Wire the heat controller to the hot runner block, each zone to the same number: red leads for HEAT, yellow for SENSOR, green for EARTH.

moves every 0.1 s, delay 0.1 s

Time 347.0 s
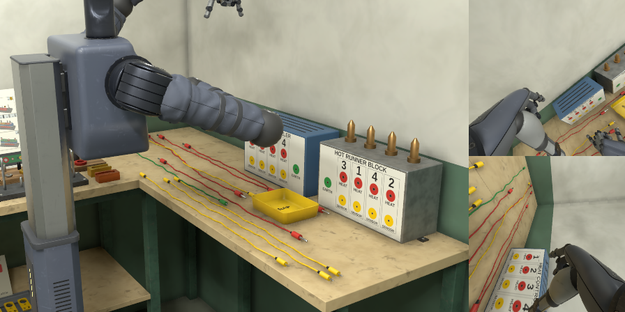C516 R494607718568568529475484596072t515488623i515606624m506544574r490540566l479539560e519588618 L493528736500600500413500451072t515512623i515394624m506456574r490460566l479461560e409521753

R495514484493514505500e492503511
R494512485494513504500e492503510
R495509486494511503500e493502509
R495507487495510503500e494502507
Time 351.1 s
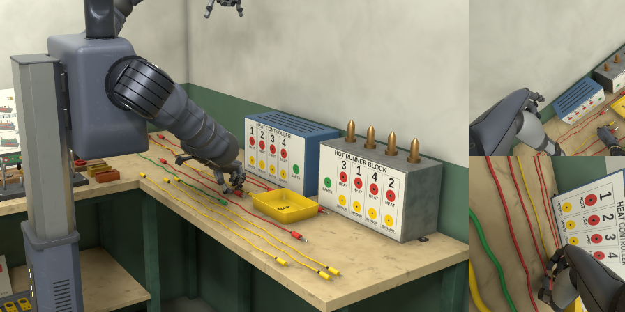C516 R501666714541586468561500579007t518531606i518563608m506543574r490540566l479539560e492605635 L493528736500600500413500451072t515512623i515394624m506456574r490460566l479461560e409521753

R500500500
hold
Rt500503500i500497500
Rt500505500i501495500
hold
Ri501495500
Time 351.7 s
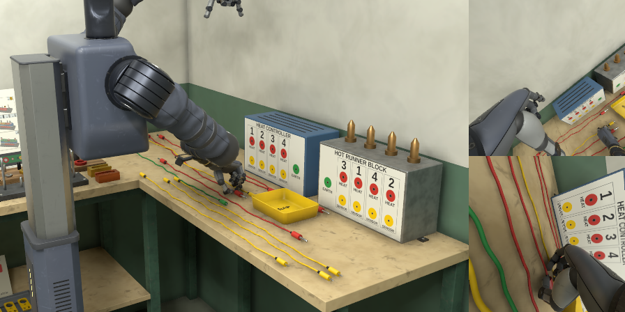C516 R501666714541586468561500579003t518534606i518560608m506543574r490540566l479539560e492605635 L493528736500600500413500451072t515512623i515394624m506456574r490460566l479461560e409521753

Ri500495500
Rt500501500i500495500
Rt500502500i500495499
Rt500498500i501495499
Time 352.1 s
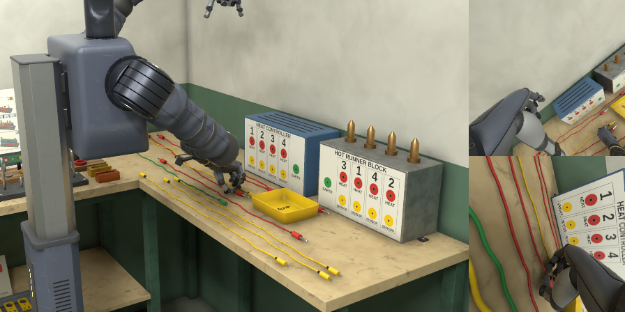C516 R501666714541586468561500579000t518536606i519555608m506543574r490540566l479539560e492605635 L493528736500600500413500451072t515512623i515394624m506456574r490460566l479461560e409521753

Rt500499500i500499500
Rt501511494i502489493m500500499r500500499l500500499
Rt503524485i505480484m500500497r500500497l501500497
Rt505531475i507473474
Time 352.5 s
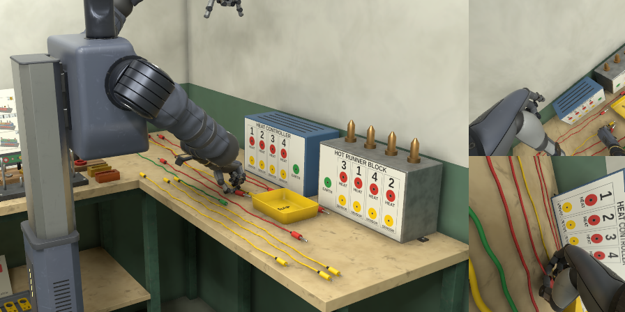C516 R501666714541586468561500579000t518535606i519552608m506543574r490540566l478539559e492605635 L493528736500600500413500451072t515512623i515394624m506456574r490460566l479461560e409521753

Rt504527480i505476478m500500497r500500497l501501497
Rt503523484i505479482m500500497r500500497l501501497
R500498500t503519488i504481486m500500497r500500497
R501494498500499500500t502515491i503484489m500500497r500500497l500500498
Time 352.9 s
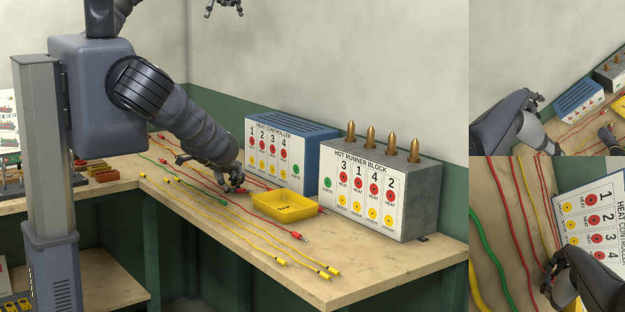C516 R501666714541586468561500579000t518539605i519552608m506543570r490540562l479540555e492605635 L493528736500600500413500451072t515512623i515394624m506456574r490460566l479461560e409521753

R502488496t502513493i503487492m500500497r500500497l500500498
R504481491500499500500t501510495i502490494m500500497l500500498
R507474485500498500500i502489493m500501498r499501499l500501499
R513472475t501511494r499502500
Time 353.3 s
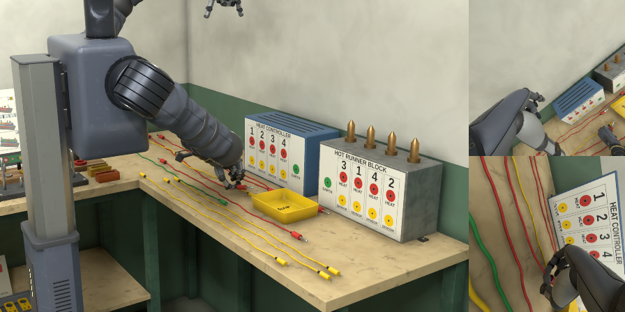C516 R502661712542586469560500580000t518538606i519552608m506544566r491540558l479540553e496605632 L493528736500600500413500451072t515512623i515394624m506456574r490460566l479461560e409521753

R518474467500499500500t502512493i503488492e533492471
R523478459t501513493m500500501
R527483454499501500500t502513492i503487491l500500501
R530487451499502500500t502514492m500500502r500500501
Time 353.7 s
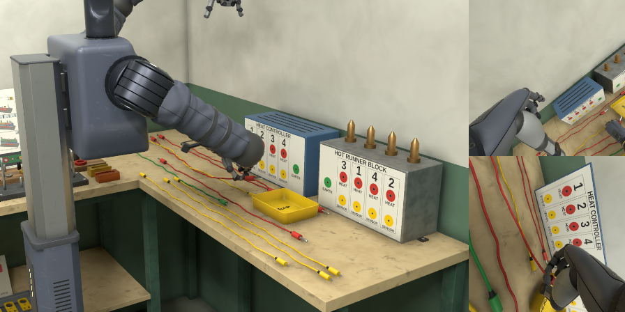C516 R510650699542586471558499581000t518538606i519552608m506544565r490542558l479541553e509602620 L493528736500600500413500451072t515512623i515394624m506456574r490460566l479461560e409521753

R531490450499503500500t502512493i503488492e526493452
R532494448499504500500t501509495i502491494m500500502r500500502l501499501e522492449
R532498447500504500500t500505497i501494496m500500502l501499502e517491447
R533500447500504500500t500504498i501495497m500500503r500499502e513491445
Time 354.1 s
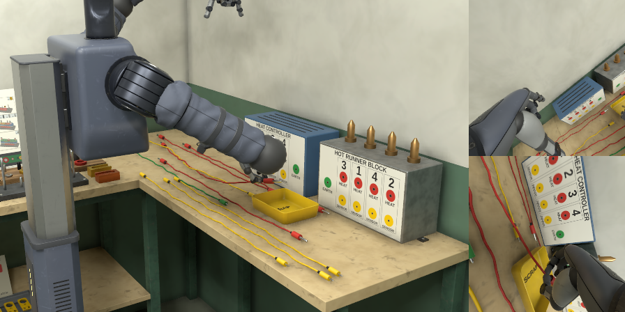C516 R523645677541586469561500579000t518538606i519552608m506544567r490541559l478541554e521600599 L493528736500600500413500451072t515512623i515394624m506456574r490460566l479461560e409521753

R534501446499504500500t500505497l500500502e509490445
R534502446499505500500t500506497i501494496m500500501r500500501l500500501e505488445
R534502447500505500500t501507497i502493496e502485445
R534502447500504500500t501508496i502492495m500500499r500501499l501500499e498484446
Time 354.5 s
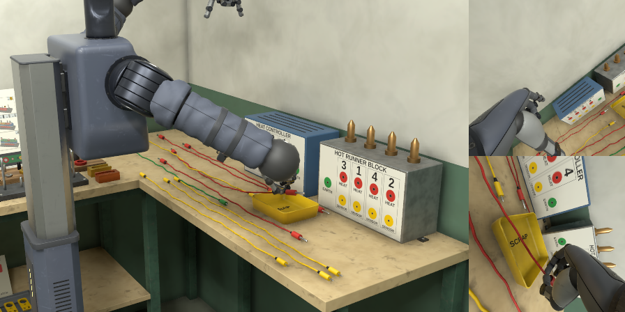C516 R538646654539585466566500575000t518538607i519552608m507544569r490541561l478540556e525595574 L493527736500600500413500451072t515512623i515394624m506456574r490460566l479461560e409521753

R533502446500504500500e494483448
R533503446500505500500t500509495i499491494m500500498e491482452
R533504447500505500500r500500499l500500499e489482457
R532508450500506500500t500510494i499490493e488485463
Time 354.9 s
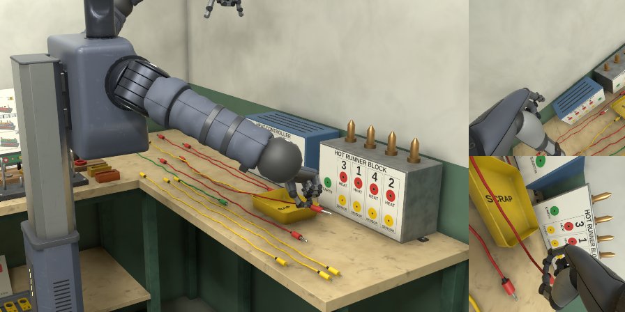C516 R554647628536586463571500570000t518538607i520552609m507544568r490541561l479540555e522586547 L493527736500600500413500451072t515512623i515394624m506456574r490460566l479461560e409521753

R530513452500506500500t501511494m500500499r500500499e488488470
R528518456500506500500i502489493r500501499l500501499e489492477
R525521461500507500500t501512493m500500499r500501498e491496484
R519523470500506500500i503488492m500500499
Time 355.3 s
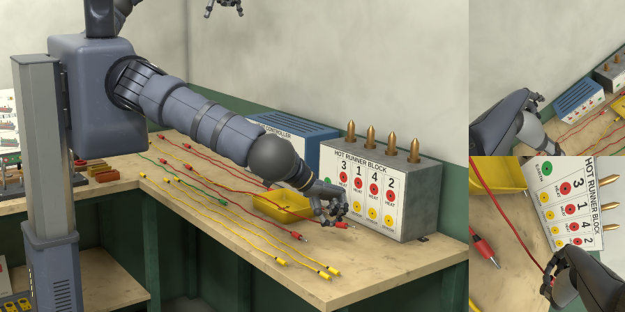C516 R567653608533586460578500563000t518538607i520552608m507544567r490542559l478541554e517582537 L493527736500600500413500451072t515512623i515394624m506456574r490460566l479461560e409521753

R513523479500504500500t501513492i502487491m500500499l500500499
R507521488t501514492m500500499
R503517496m500501499r500500499
R500511499t502515491i503486490m500501498l501500499
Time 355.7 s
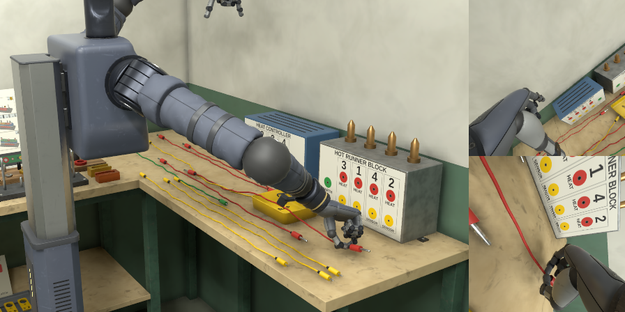C516 R572663600530586458581500559000t518538607i519552608m507544565r490542558l478541553e516584537 L493527736500600500413500451072t515512623i515394624m506456574r490460566l479461560e409521753

R500506500t501512493i502488492m500500499
Rt501508495i502491494
Rt500505497i501494496m500499502r500500501l500500501
Rm500499503r500499503l500499502
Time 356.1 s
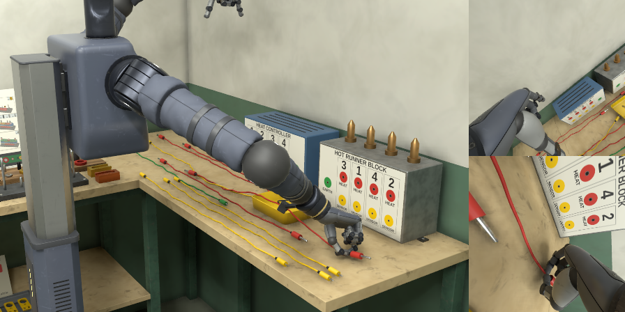C516 R572665600530586458581500559000t518538607i519552608m507544564r490542557l479541552e516585537 L493528736500600500413500451072t515512623i515394624m506456574r490460566l479461560e409521753

hold
Rt501507497m500500502l500500502 L500501500t500497501i500503501
Rt501507496i502493495 L499506501t500489502i500511502
Rt501508496i502492495 L498514503501501501500t500489501i500511501
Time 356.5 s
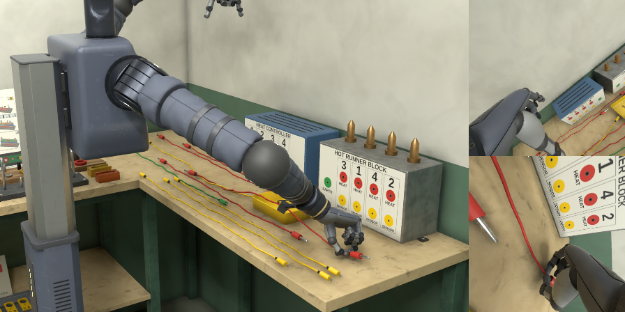C516 R572665600530586458581500559000t518537607i519552608m507543567r490541560l478540554e516585537 L493528736500600500413500451071t515512623i515395624m506456574r490460566l479461560e409521753

Rt500509496 L496526506501502502500t500488500i500513497
Rt499509495i497492494l501500499 L494537509501503502500t500492496i500511491
Rt499510495i496493495m500500499r500500499 L492548511502503502500t500490491i501514483
Rt499508496i496494496 L491555512503504503500t501488483i501511486
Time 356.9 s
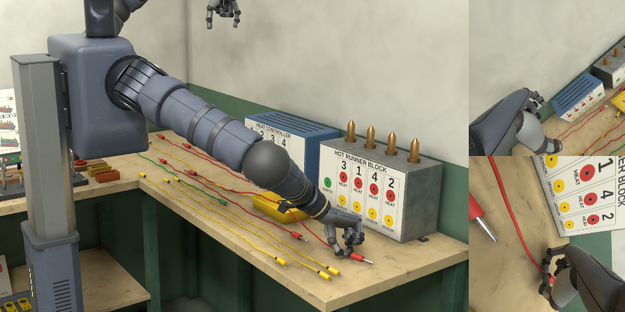C516 R572665600530586458581500559000t519537606i524551608m507544568r490541560l478541555e516585537 L492538738498600501411499454047t515497624i515413622m506456574r490460566l479461560e406527756

Ri498492495 L491558512503504503500t501490486i501510492e479525508
Rt501509495i500491494 L492559512502504503500t501489491i501510498e479523506
Rt501510495 L492559512502504503500t500490497i500506500e481523505
R500500500i502490493 L491558512503505503500t500493499i500502499
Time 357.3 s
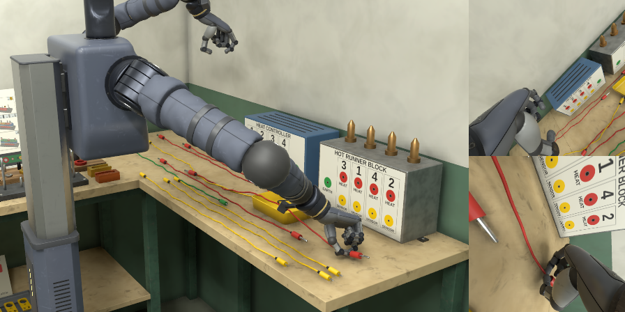C516 R572665600530586458581500559000t518538607i519552608m507544567r490541560l479540554e516585537 L488563744494600506409496459026t517483608i517428608m506456574r490460566l479461560e397538760

Rt501511494r499501499 L491558513503505503500t500495498i501508497m500500499r500500499l500500499
Ri502489493m500501499l500500499 L491559513502504503500t500503500i500502500m500500499r499500500
Rt501512493i502488492 L491559512502504503500t500499500m500500501
L491558512503504503500t501494498i501505498m500500499r500500499
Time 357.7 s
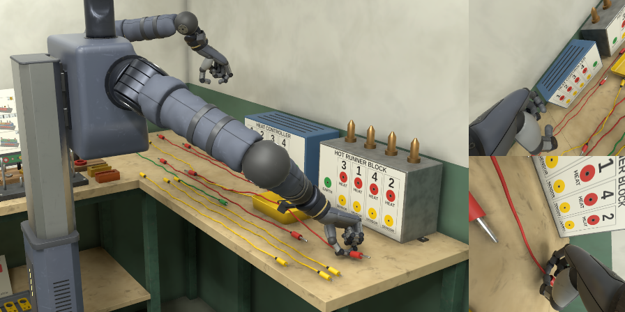C516 R572665600530586458581500559000t518538607i520552608m507544566r490542559l479541554e516585537 L483592750489599510406493466016t517477606i517434607m506456574r490460566l479461559e388550761

Rt501513492i502487491m500500499r500501499 L492558512503504503500t502482494i503516492m500500497r500500497l500499498e491514500
Rt502514492l500501499 L491558512503504503500t500499501i500498501m500500501r501500500l500500501e494512500
Rt501511494i502489493 L491558512503503503500m500500502r500500501l500500501e498512500
Rt501508496i501492495 L490557512504502503500t499508503r500500502e501511500
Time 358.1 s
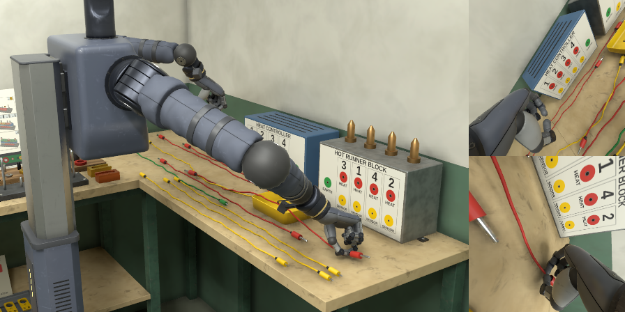C516 R572665600530586458581500559000t518538606i519552608m507544565r490542558l478541553e516585537 L480614755485598515405490470000t518465603i519443603m506457572r490460564l478461558e386555761

Rt501504498i501495497m500500502r500499501l501499501 L488552510506498503500e504513500
Rt500505498m500499503r500499502l501499502 L486548508508493503500e508515500
Rt499506497i498494496r500499503 L483543506511487502500t500501500e513516500
Rt500507497i500493496 L481538505514482501500
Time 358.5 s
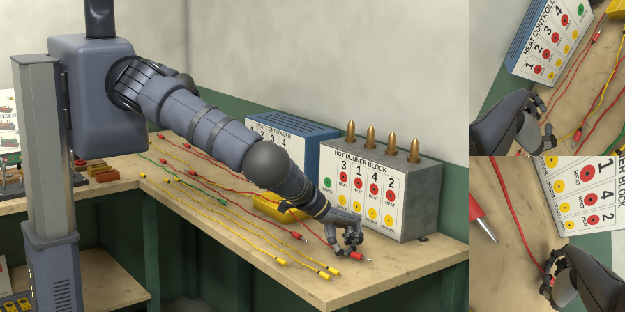C516 R572665600531586458581500559000t518537607i520552609m507544567r490542559l479540554e516585537 L474639760478595523408488464014t517473606i518433608m506457574r490460566l478461560e389562761

Rt501507496i501493495r500500501l500500501 L481533503515480501500
Rt501508496i502492495 L482528503515480501500
Rt501509495r500500499 L486522503512484501500
Ri502491494m500501499l501500499 L490515501508489501500
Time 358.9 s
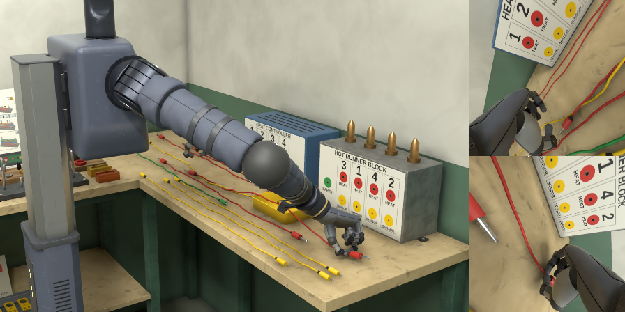C516 R572665600530586458581500559000t518537607i519552609m507543568r490541561l478540555e516585537 L466652762469589534420495440014t517474606i518433608m506457574r490460566l478461560e396568761

Rt501510495i501490494 L494508501505494501500
Rt501510494i502490493r500500499 L498504500
Rt501511494i502489493m500500499l500500499 L500501500500499500500
Rr500501499
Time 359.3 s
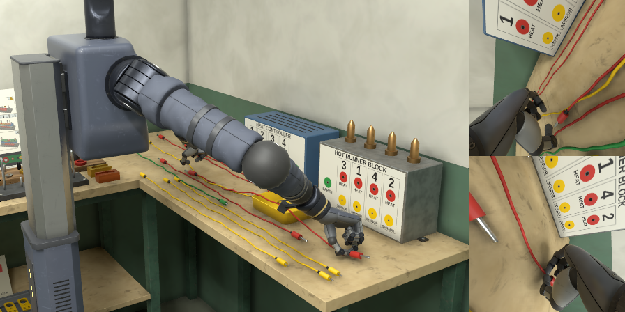C516 R572665600530586458581500559000t517538607i519552608m507544567r490541560l479540554e516585537 L463656762465586538427500432014t517474606i518433608m506457574r490460566l478461560e400572760

Rt502512493i503488492m500500499r500501499 L500500500500500500500
Rt501513493m500500499r500501499l500501499
Rt501513492i502487491r500500499
Rt501511494i502489493m500500499
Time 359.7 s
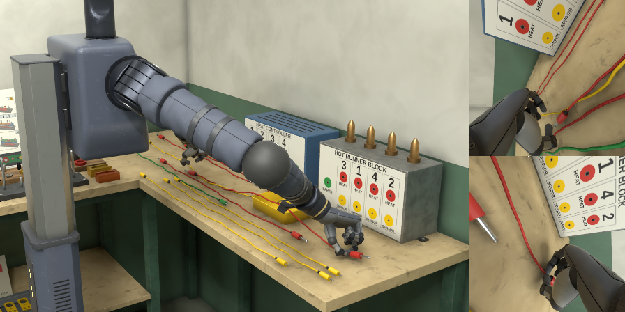C516 R572665600530586458581500559000t517538607i519552608m507544566r490542559l478541553e516585537 L463656762465586537427500431014t517474606i518433608m506457574r490460566l478461560e401572760

Rt501508496i502492495
Rt501506497i501494496m500500501r500500501l501499501 L500503500
Rm500500502r500499502 L500507500
L500513499
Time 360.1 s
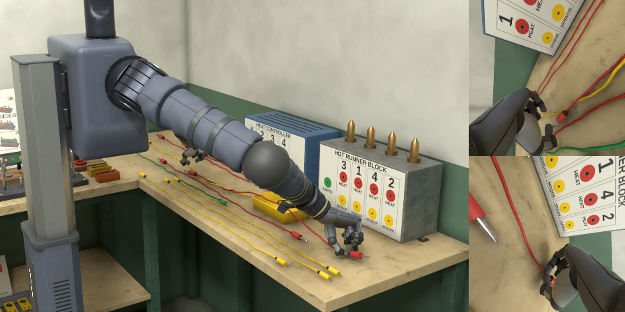C516 R572665600530586458581500559000t517538607i519552608m507544565r490542558l478541553e516585537 L463657762465586537427500431014t517474606i518433608m506457574r490460566l478461560e401573760

Rt501508496i501492495l500500501 L500516498e508506498
L500516498e508506498
Rt501509495i501491494 L500514500e507506498
Rt501510495r500500499 L500511500
